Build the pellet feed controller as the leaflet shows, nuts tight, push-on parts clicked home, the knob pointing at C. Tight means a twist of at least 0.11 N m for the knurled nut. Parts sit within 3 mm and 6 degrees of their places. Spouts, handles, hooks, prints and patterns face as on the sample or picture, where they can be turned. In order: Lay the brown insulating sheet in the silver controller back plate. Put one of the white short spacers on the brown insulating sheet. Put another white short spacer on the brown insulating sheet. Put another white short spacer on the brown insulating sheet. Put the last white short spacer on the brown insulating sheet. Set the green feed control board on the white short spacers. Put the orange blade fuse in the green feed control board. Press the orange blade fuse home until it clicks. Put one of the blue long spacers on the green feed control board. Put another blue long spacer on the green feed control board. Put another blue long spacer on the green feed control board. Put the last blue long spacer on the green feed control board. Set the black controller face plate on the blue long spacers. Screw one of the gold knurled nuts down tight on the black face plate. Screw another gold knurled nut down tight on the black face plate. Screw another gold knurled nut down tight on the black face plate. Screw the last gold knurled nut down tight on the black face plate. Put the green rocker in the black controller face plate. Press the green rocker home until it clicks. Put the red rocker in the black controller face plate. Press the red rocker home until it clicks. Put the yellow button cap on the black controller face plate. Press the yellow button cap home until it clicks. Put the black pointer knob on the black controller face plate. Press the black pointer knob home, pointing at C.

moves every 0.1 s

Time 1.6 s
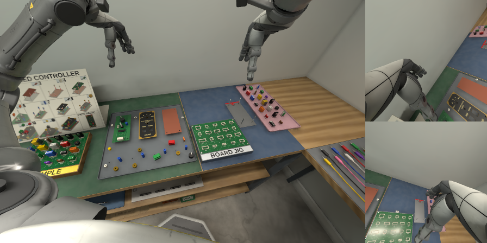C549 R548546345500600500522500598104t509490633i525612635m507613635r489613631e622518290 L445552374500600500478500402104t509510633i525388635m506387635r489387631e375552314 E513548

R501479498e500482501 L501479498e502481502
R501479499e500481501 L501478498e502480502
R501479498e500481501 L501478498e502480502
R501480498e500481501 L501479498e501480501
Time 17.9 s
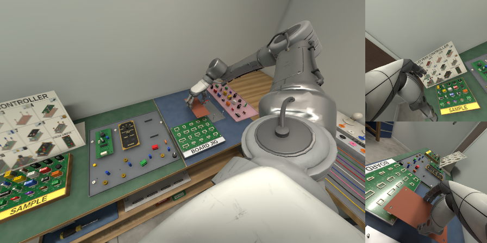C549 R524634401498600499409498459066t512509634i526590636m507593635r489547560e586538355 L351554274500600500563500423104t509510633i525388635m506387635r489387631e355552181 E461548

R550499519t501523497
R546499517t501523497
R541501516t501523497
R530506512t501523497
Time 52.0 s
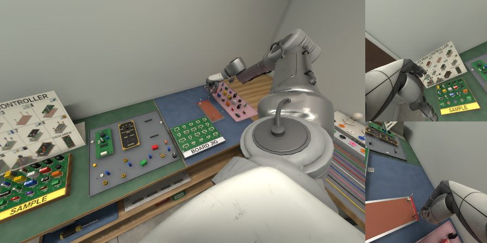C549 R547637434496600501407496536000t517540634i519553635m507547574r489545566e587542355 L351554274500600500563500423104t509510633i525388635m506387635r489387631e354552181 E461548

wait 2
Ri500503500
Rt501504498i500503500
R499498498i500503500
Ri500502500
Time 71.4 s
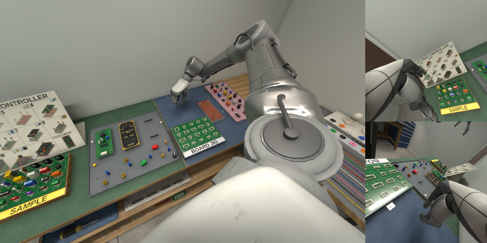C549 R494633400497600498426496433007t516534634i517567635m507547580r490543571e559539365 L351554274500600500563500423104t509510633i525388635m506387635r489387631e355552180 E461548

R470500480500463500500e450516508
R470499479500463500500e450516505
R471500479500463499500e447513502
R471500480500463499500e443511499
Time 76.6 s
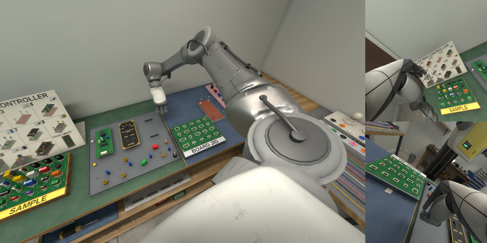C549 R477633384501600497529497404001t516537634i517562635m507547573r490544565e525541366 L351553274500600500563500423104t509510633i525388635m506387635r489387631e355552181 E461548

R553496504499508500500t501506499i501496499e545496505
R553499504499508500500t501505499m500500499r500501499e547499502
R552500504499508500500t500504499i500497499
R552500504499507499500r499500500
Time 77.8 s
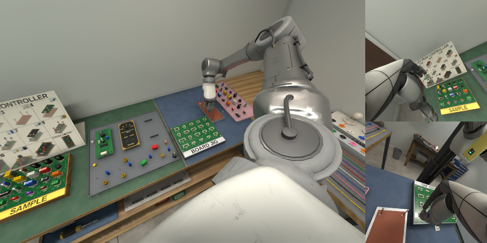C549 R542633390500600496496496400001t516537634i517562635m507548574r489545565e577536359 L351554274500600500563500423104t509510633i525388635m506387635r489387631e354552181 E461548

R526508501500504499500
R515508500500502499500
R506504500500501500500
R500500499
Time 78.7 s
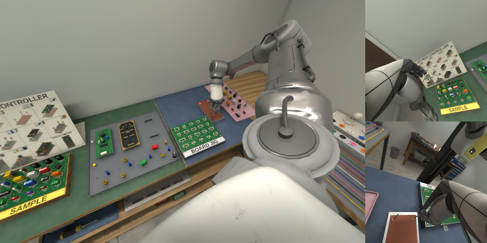C549 R549636390500600496491496400001t516537634i517562635m507548574r489545565e580537358 L351554274500600500563500423104t509510633i525388635m506387635r489387631e354552181 E461548

hold
hold
hold
R499502499
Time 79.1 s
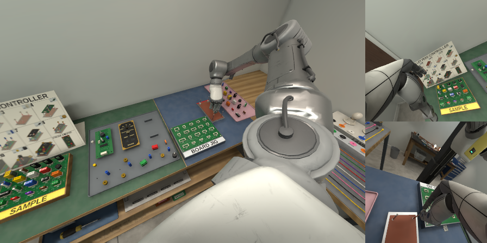C549 R549636390500600496491496400001t516537634i517562635m507548574r489545565e580537358 L351554274500600500563500423104t509510633i525388635m506387635r489387631e355552181 E461548

R498506498
R499506498
R500504498
R500502499
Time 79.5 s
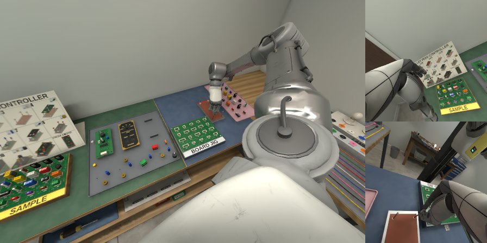C549 R548639390500600496492496400001t516537634i517562635m507548574r489545565e579539359 L351554274500600500563500423104t509510633i525388635m506387635r489387631e355552181 E461548

R500501499
R500501497
hold
R500500498
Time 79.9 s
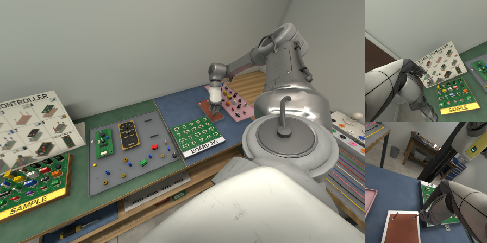C549 R548639390500600496492496400001t516537634i517562635m507548574r489545565e579539359 L351554274500600500563500423104t509510633i525388635m506387635r489387631e355552181 E461548

R500501499
hold
hold
hold
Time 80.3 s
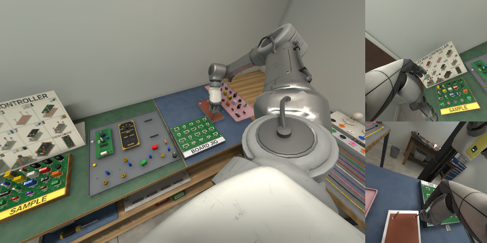C549 R548640390500600496492496400001t516537634i517562635m507548574r489545565e579540359 L351554274500600500563500423104t509510633i525388635m506387635r489387631e354552181 E461548

R500505499
R500512499
R500516498
R500516498
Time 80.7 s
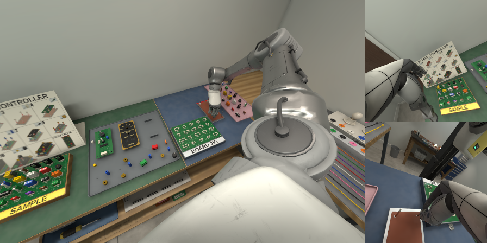C549 R548645390500600496491496400001t516537634i517562635m507548574r489545565e577543360 L351554274500600500563500423104t509510633i525388635m506387635r489387631e354552181 E461548

R500514499
R500512499
R499509498
R500507498
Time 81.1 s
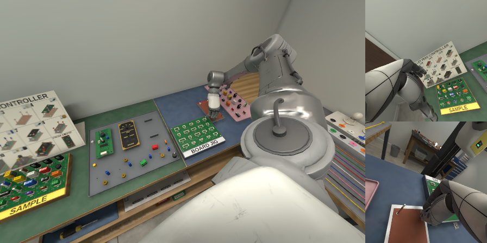C549 R548651390500600496491496400001t516537634i517562635m507548574r489545565e576547360 L351554274500600500563500423104t509510633i525388635m506387635r489387631e354552181 E461548

R500503499
hold
hold
hold
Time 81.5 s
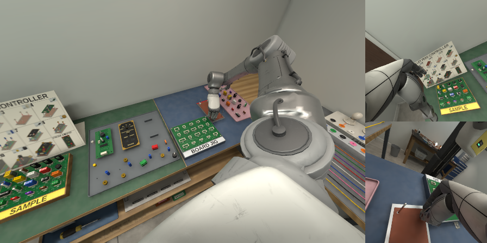C549 R548651390500600496491496400001t516537634i517562635m507548574r489545565e575547361 L351554274500600500563500423104t509510633i525388635m506387635r489387631e354552181 E461548

hold
hold
hold
hold
hold
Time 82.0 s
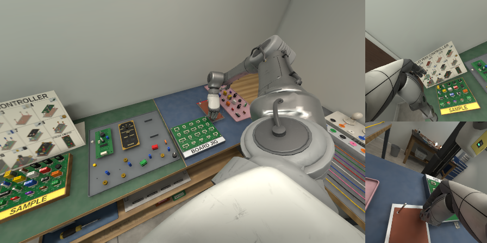C549 R548651390500600496492496400001t516537634i517562635m507548574r489545565e575547361 L351554274500600500563500423104t509510633i525388635m506387635r489387631e354552181 E461548

hold
hold
hold
hold
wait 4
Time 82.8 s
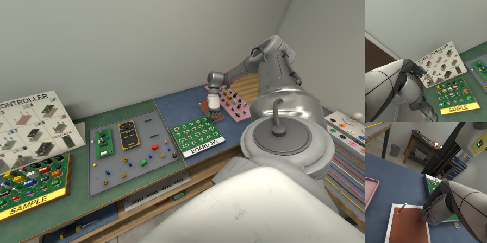C549 R548651390500600496492496400001t516537634i517562635m507548574r489545565e575547361 L351554274500600500563500423104t509510633i525388635m506387635r489387631e354552181 E461548

hold
hold
hold
hold
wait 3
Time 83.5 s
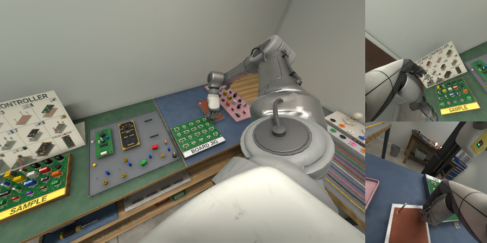C549 R548651390500600496492496400001t516537634i517562635m507548574r489545565e575547361 L351554274500600500563500423104t509510633i525388635m506387635r489387631e354552181 E461548

hold
hold
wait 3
Rt500502500i500498500
Rt500501500i500499500
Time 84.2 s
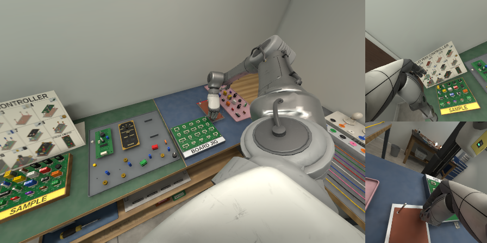C549 R548651390500600496492496400001t516537634i517562635m507548574r489545565e575547361 L351554274500600500563500423104t509510633i525388635m506387635r489387631e354552181 E461548

Rt500499500i500501500
hold
Rt500499500i500501500
Rt500499500i500502500
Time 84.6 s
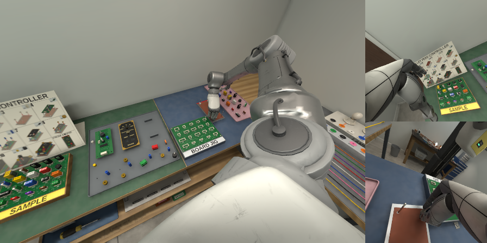C549 R548651390500600496492496400003t516536634i517563635m507548574r489545565e575547361 L351554274500600500563500423104t509510633i525388635m506387635r489387631e355552181 E461548

Rt499496500i499504500
hold
Ri499504500m500500502r500499503
Rt500499500r500499504
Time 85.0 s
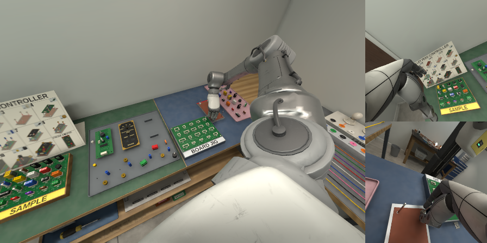C549 R548651390500600496492496400009t516532634i517567635m507548574r490545566e575547361 L351554274500600500563500423104t509510633i525388635m506387635r489387631e355552181 E461548

Ri500502500m500500502r500499505
Rm500500502
R500497498m500500502
R500491498m500500502r500500501
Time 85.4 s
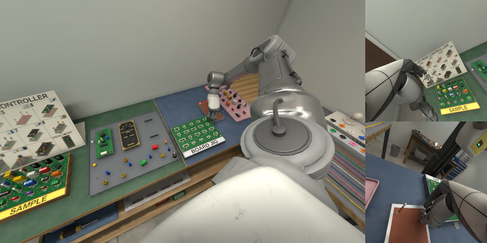C549 R548651390500600496492496400010t515532634i517569635m507548577r490544570e576547360 L351554274500600500563500423104t509510633i525388635m506387635r489387631e355552181 E461548

R500483499m500500502
R500475499m500500502
R494469497500503500500
R483464494500508500500m500500502
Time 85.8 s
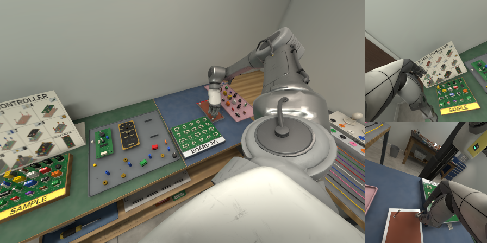C549 R547642390499600496490496401010t515532634i517569635m507548579r490544571e579541359 L351554274500600500563500423104t509510633i525388635m506387635r489387631e354552181 E461548

R470469491500513500500
R458483489500518500500
R451494487499521500500
R449499486499523500500
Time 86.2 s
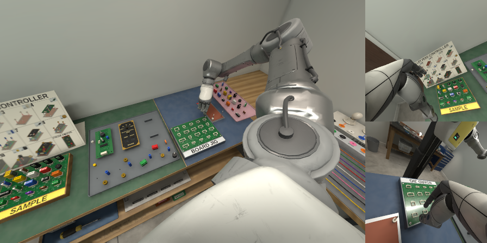C549 R531633386499600497466497406010t515532634i517569635m507547581r490544571e580537358 L351554274500600500563500423104t509510633i525388635m506387635r489387631e354552181 E461548

R449499486500523501500e491498504
R449499486500523501500
R448499485500523501500
R448500485501523501500
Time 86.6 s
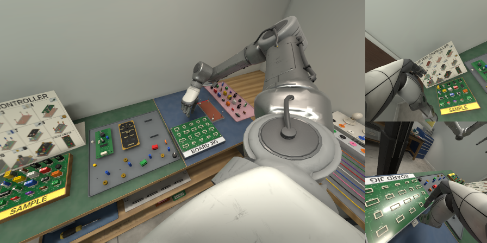C549 R509633380499600496437496423010t515532634i517569635m507547581r490544571e577536359 L351554274500600500563500423104t509510633i525388635m506387635r489387631e355552181 E461548

R448500486501523501500
R449500486500523501500
R448500486500523501500
R448499486501524501500
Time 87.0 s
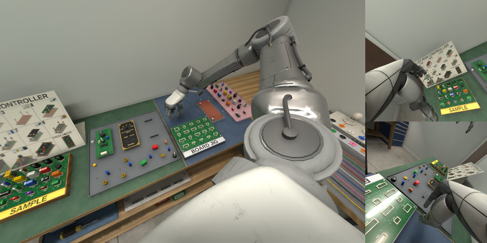C549 R486633375498600497414497448010t515532634i517569635m507547581r490544571e571536361 L351554274500600500563500423104t509510633i525388635m506387635r489387631e355552181 E461548

R448499486501524501500
R449500485501523501500
R448500485501523501500
R448500486501523501500
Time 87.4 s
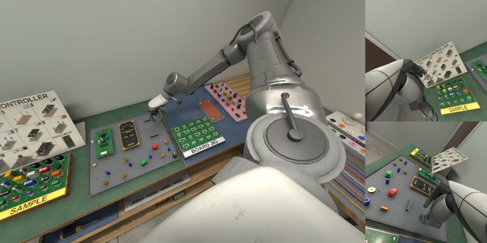C549 R464633369497600498402497481010t515532634i517569635m507547581r490544571e558533365 L351554274500600500563500423104t509510633i525388635m506387635r489387631e355552181 E461548

R448499486501523501500
R448499486501523501500
R449500486501523501500
R449500486501523500500
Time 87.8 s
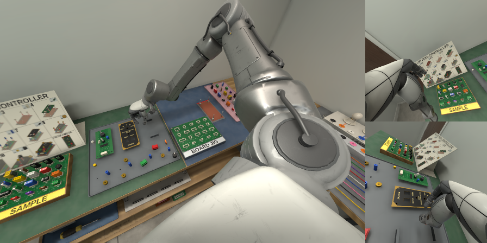C549 R442633363496600499401497514010t515532634i517569635m507547581r490544571e534526365 L351554274500600500563500423104t509510633i525388635m506387635r489387631e355552181 E461548

R449500486502523500500e429488486
R449499487502523500500e436496484
R449500487502523500500e441506483
R449500486502523500500e445513482
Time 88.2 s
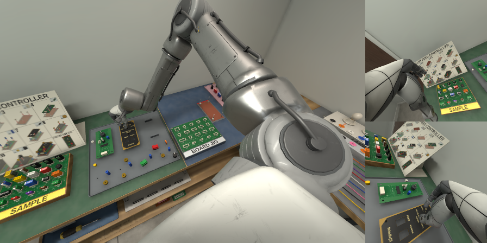C549 R420633358497600500412497547010t515532634i517569635m507547581r490544571e508523359 L351554274500600500563500423104t509510633i525388635m506387635r489387631e355552181 E461548

R449500486502523500500e449519481
R450501486501523500500e447520476
R450501487501523500500e442515467
R448499486502523500500e441514460
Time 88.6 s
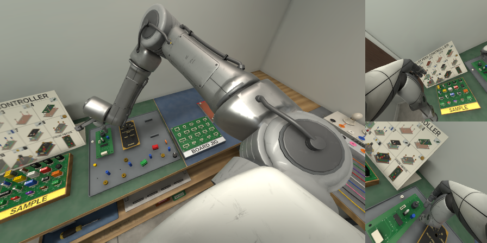C549 R398633353498600501432498574010t515532634i517569635m507547581r490544571e486528348 L351554274500600500563500423104t509510633i525388635m506387635r489387631e355552181 E461548

R451503486502522500500e447519458
R458510487501519501500
R469517490501514501500e470540473
R483521495501509500500e482541484
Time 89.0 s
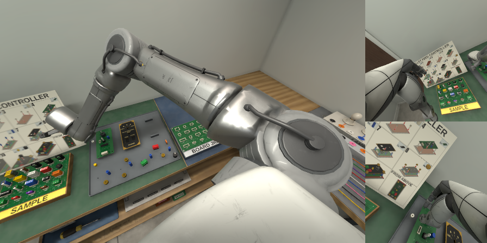C548 R380637348498600502455497589010t515532634i517569635m507547581r490544571e468539335 L351554274500600500563500423104t509510633i525388635m506387635r489387631e356552182 E461548

R495519498
R500510499
R501503499501500501500
hold
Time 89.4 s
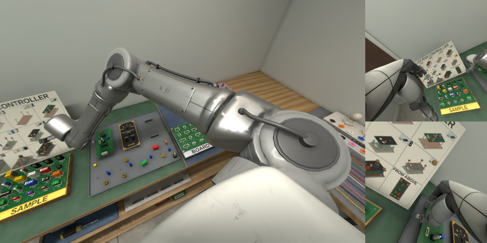C549 R377643347498600503458497591010t515532634i517569635m507547581r490544571e466546332 L351555274500600500563500423104t509510633i525388635m506387635r489387631e355552181 E461548

R502499499
hold
hold
hold
R502499500
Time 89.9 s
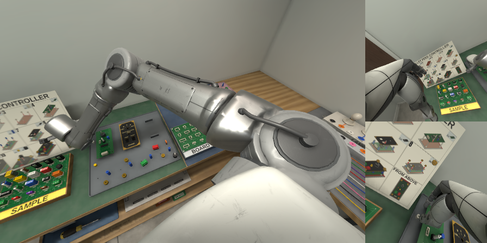C549 R377643347498600503458496591010t515532634i517569635m507547581r490544571e466546332 L351555274500600500563500423104t509510633i525388635m506387635r489387631e356552181 E461548

R503499501
hold
hold
hold
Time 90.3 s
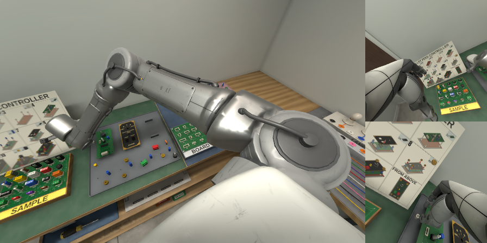C549 R378643348498600503458496591010t515532634i517569635m507547581r490544571e466546333 L351555274500600500563500423104t509510633i525388635m506387635r489387631e356553181 E461548

R503509499e500516500
R504518500e503527502
R504520500e502526500
R503516500
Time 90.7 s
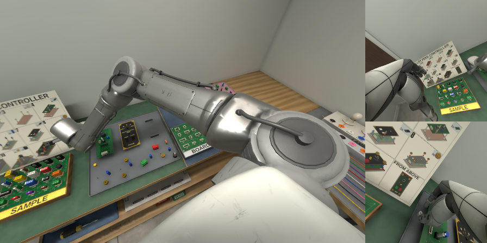C549 R378649348498600503458496591010t515532634i517569635m507547581r490544571e467553334 L351554274500600500563500423104t509510633i525388635m506387635r489387631e356552181 E461548

R502512500
R502508500
R502504500
hold
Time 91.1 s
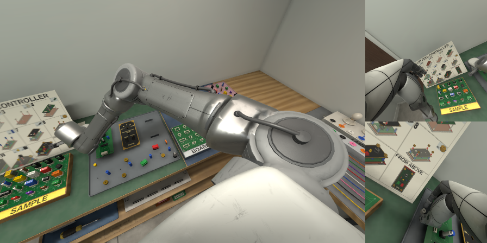C549 R379653348498600503458496591010t515532634i517569635m507547581r490544571e467556333 L351554274500600500563500423104t509510633i525388635m506387635r489387631e356552181 E461548

hold
Rt500502500i500498500
Rt501505500i500495500
hold
Rt501505500i501495500
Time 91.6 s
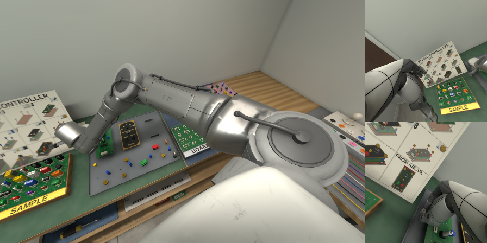C549 R379653348498600503458496591004t516535634i517565636m507547581r490544571e467556333 L351554274500600500563500423104t509510633i525388635m506387635r489387631e355552181 E461548

Rt501504500i501495500
R502499499t501505500i501495500
Rt500502499i500498499
Rt501506498i501494498m500500498r500500499
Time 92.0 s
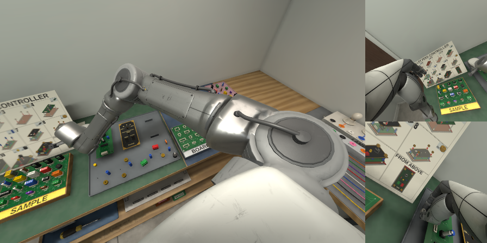C549 R379653348498600503458496591001t516537635i517563636m507547581r490544571e467556333 L351554274500600500563500423104t509510633i525388635m506387635r489387631e355552181 E461548

Rt501507497i501492497m500500496r500500497
Rt501508498
Rt501507498m500500497r500500497
Rt500507498m500500497r500500497
